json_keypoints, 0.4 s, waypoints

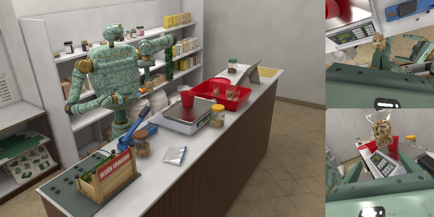R 348 -17 248, 11 99 -5, 99 -11 1, 100. L 384 88 370, 0 0 -100, -15 -99 0, 2. Base. Camera 1856 -694 942, -77 46 -44, 54 84 -5
{"right": {"points": [335.4, -136.4, 253.5, 289.0, -10.8, 247.3, 407.9, -23.7, 248.6]}, "left": {"points": [384.5, 87.4, 489.9, 382.7, 76.9, 369.9, 386.0, 98.5, 370.0]}, "base": [0.0, 0.0, 0.000]}

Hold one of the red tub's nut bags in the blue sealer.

{"right": {"points": [335.3, -136.4, 253.6, 288.9, -10.8, 247.4, 407.7, -23.7, 248.6]}, "left": {"points": [384.4, 87.4, 490.2, 382.6, 77.7, 370.2, 385.7, 97.5, 370.2]}, "base": [25.1, -41.7, -0.068]}
